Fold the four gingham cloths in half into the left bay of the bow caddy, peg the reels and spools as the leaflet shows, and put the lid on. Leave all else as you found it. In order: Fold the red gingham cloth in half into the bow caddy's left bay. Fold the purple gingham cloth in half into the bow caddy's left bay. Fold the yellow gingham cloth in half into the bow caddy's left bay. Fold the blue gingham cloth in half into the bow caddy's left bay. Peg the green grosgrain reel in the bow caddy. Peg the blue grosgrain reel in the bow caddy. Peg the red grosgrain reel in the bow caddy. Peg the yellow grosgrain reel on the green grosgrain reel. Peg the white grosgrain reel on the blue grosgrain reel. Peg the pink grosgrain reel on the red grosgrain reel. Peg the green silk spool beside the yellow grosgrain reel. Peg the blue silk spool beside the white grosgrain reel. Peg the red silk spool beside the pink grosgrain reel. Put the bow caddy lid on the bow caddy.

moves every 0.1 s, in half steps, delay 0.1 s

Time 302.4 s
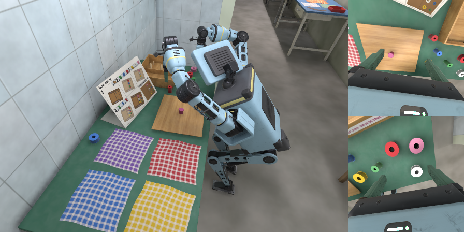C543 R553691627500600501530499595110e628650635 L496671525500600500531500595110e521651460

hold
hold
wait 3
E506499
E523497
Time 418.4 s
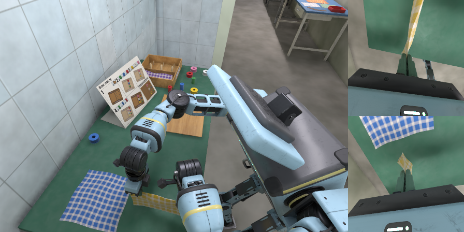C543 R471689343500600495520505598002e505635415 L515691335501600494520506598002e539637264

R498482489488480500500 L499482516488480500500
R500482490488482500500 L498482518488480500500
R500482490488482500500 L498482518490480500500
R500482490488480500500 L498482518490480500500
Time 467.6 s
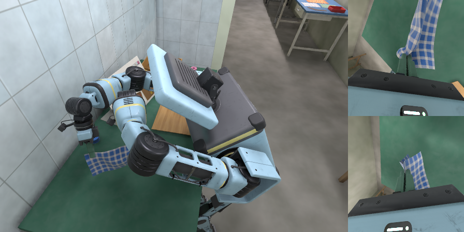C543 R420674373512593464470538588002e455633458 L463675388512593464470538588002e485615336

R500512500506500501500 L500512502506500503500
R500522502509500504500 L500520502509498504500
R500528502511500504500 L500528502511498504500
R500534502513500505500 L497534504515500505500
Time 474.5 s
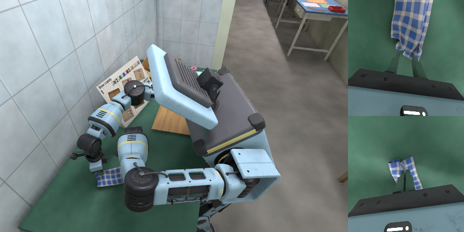C543 R419714378500600500467500594002e455645445 L462715393500600500467500595033e480637321

L501480504
L502478511500500500506
L504486523
L505496536500500500506
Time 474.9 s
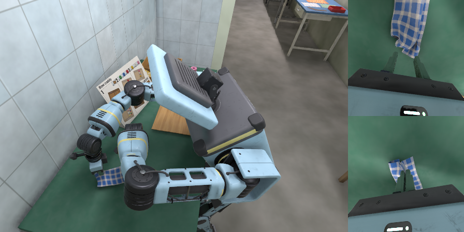C543 R419714378500600500467500594002e455645445 L462711395500600500467500595043e480635322

L506502542
L507506540
L503520525
L500532510e495510515
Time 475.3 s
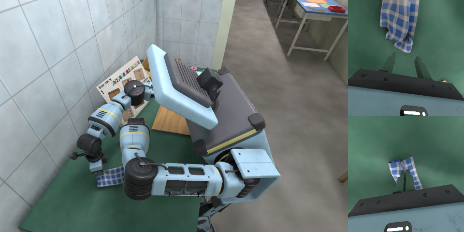C543 R419714378500600500467500594002e455645444 L464713403500600500467500595049e478637330

L500538502
L500538500
L500538500
L500538500
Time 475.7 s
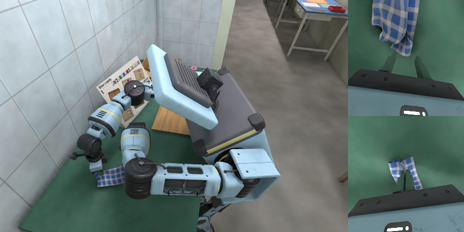C543 R419714378500600500467500594002e455645445 L463721403500600500467500595049e478641331

L500530500
L500518500
L500512500
L500512500
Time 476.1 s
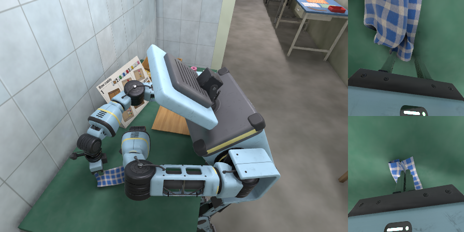C543 R419714378500600500467500594002e455645445 L464726403500600500467500595049e477644332

L500510500
L500506500
hold
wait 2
L500504500500500500494
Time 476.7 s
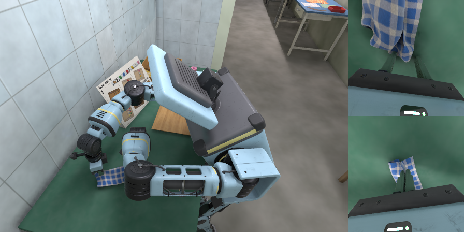C543 R419714378500600500467500594002e455645445 L463727403500600500467500595050e477645332

hold
L500502500
hold
L500502502500500500494
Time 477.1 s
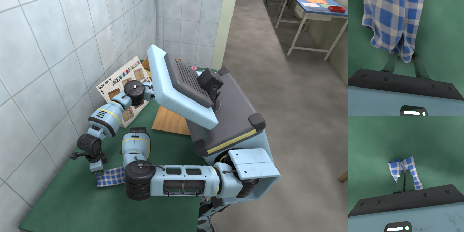C543 R419714378500600500467500594002e455645445 L464727403500600500467500595044e477645332

hold
L500502502502500500493
hold
hold
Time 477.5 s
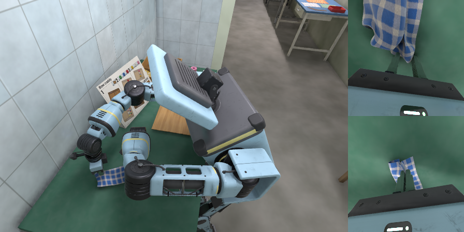C543 R419714378500600500467500594002e455645445 L464727403500600499467500594031e477645332

hold
L500502502500500500490
L500502502500500500490
L500502502502500498503
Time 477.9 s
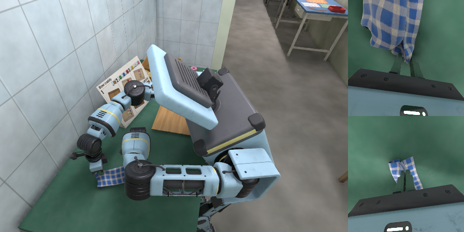C543 R419714378500600500467500594002e455645445 L463727403500600499467501594022e477645332

hold
L500502500500500500494
hold
hold
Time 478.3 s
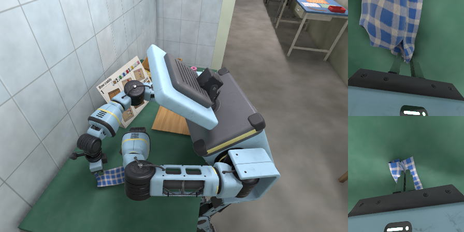C543 R419714378500600500467500594002e455645445 L463727403500600500467500594019e477645332

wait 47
L500502500502500500490
L500502500502500500490
L500502500500500500490
L500502502500500500504
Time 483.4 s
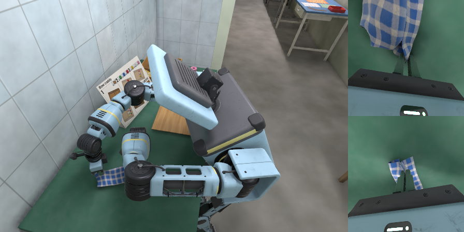C543 R419714378500600500467500594002e455645445 L463727403500600500467500594008e477645332

L500502502500500500497
L500504500500500500494
L500502500500500500494
L500502500500500500504
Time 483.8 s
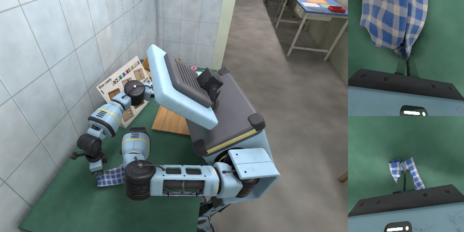C543 R419714378500600500467500594002e455645445 L463727403500600500467500594004e477645332

hold
L500502498500500500495
hold
hold
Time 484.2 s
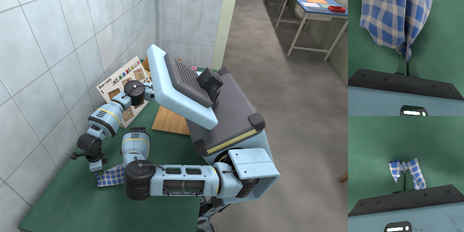C543 R419714378500600500467500594002e455645445 L463727403500600500467500594002e477645332

hold
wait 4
L500498502
R497500504 L499492506
R497500506 L496484509
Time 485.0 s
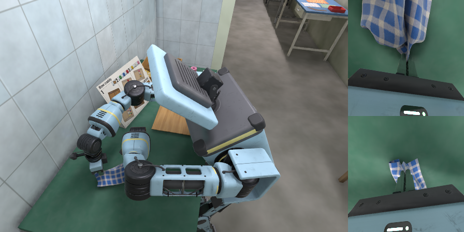C543 R419714378500600500467500594002e455645445 L463727404500600500467500594002e477645332

R499500508 L495478513
R499500508 L495474515
R496500509 L495474517e501482515
R495502513 L492478519502500500500
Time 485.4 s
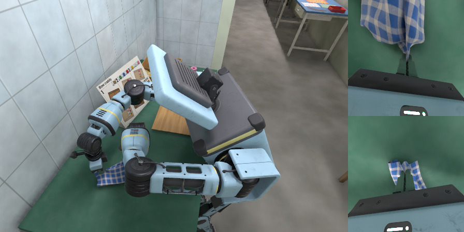C543 R418714380500600500467500594002e455645446 L462721407500600500467500594002e477642335

R495502517 L491484525504500501500
R492502521 L490492529508500501500
R492502523 L490496533509500504500
R494504523 L490498533507500503500
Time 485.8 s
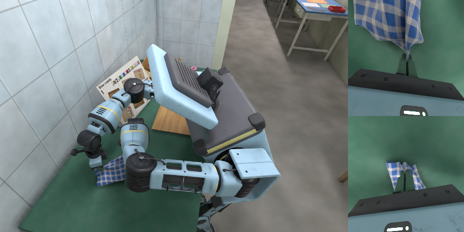C543 R417714384500600500467500594002e454645450 L460719413498600505467495594002e477642338

R494504523 L488500532507500503500
R492502521 L488500532509500504500
R492502521 L488500530509500504500
R494504523 L490500531510500502500
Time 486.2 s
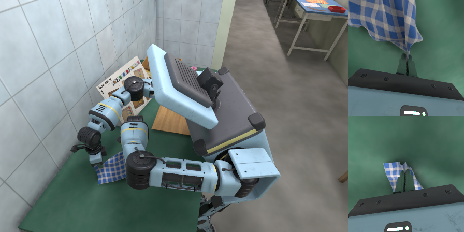C543 R415715389500600500467500594002e454645454 L458719420496599511467489594002e477644341

R492504523 L490500533508500501500e500504520
R492502523 L490500533507500503500
R494502523 L488500530509500504500
R492502523 L490500531509500504500
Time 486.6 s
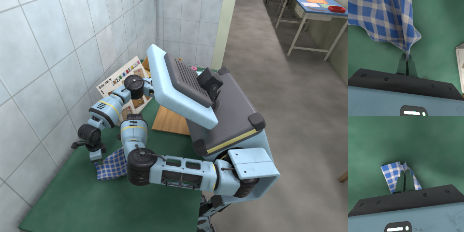C543 R413716394500600500467500594002e453645459 L455719427494598517468482593002e477646345

R492504521e500494512 L488500530507500503500
R492504521 L490500531507500503500
R492502519 L491498527507500503500
R495502515 L492498521506500501500
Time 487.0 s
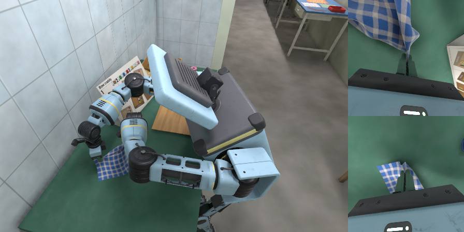C543 R411716399500600500467500594002e453645462 L453719434492597522468476592002e477648348

R498502510 L495500515506500501500
R499500506 L498502510
hold
L500500500
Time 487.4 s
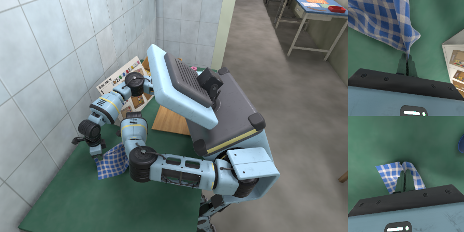C543 R411717400500600500467500594002e453645463 L452719436491596525468474591002e477649349

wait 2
L500502500
L500506502502500500500
L497512506506500501500
L497516507507500503500
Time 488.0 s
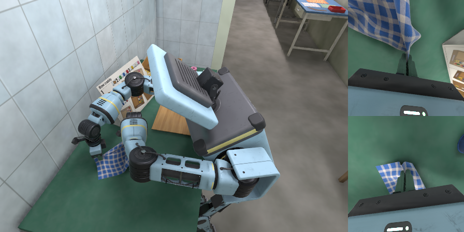C543 R411716400500600500467500594002e453645463 L452720436491596526468473591002e477650349

L499518508507500503500
L499518508507500503510
L499516506506502501506e500504498
L497510504504502501512e500502500
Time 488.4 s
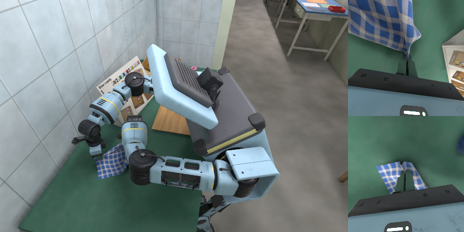C543 R411716400500600500467500594002e453645463 L452724438489594531469467589009e477652348

L497504504
L500502502
R500500500
L500500500500500500505
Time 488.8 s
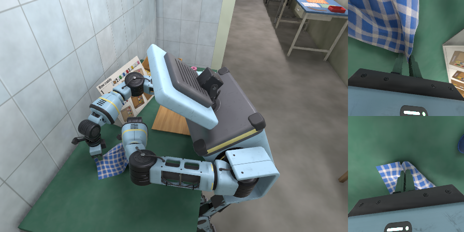C543 R411717400500600500467500594002e453645463 L451725438489594532470466589016e477653348

L500498502
L497498506
L496496509
L495494513
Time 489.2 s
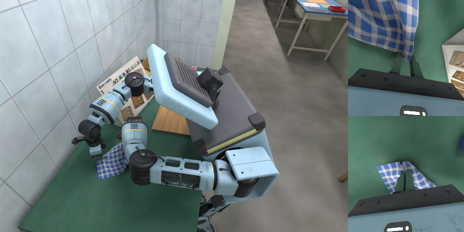C543 R411717400500600500467500594002e453645463 L451724439489594532470466589021e477653350

L497492516
L495492513500498500505
L496484509
L497472506500500500508
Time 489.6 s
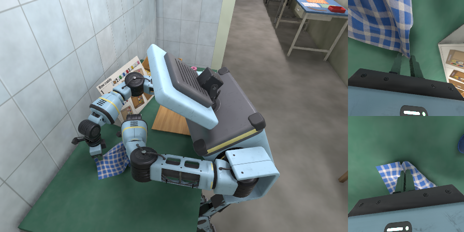C543 R411717400500600500467500594002e453645463 L450722442489594532469466589026e478652352

L500464502
L500462498500500500505
R496500499 L498468487496500499500
R490500498 L496476479490500498505
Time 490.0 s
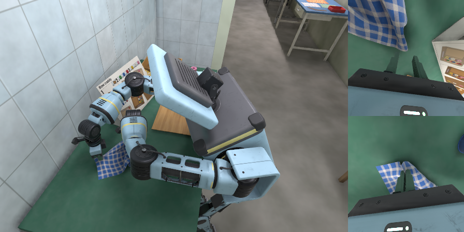C543 R411717400500600500467500594002e453645463 L450715442489594532469466589036e478648351

R487500495 L493486470487500495500
R483500493 L492492466485500493504
R483500493 L491494464483500493500
R483500493 L491494464483500495505e500502502
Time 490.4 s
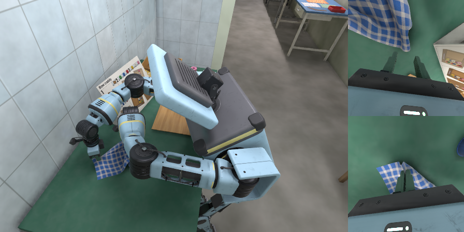C543 R408717399500600500467500594002e453646459 L448712436493597522468477592045e478646351

R483500495 L491494464483500495500e500504502
R483500495 L491494462483500495503
R483500495 L492494466483500495500e501500504
R485502495 L494496468483500495500e501510504
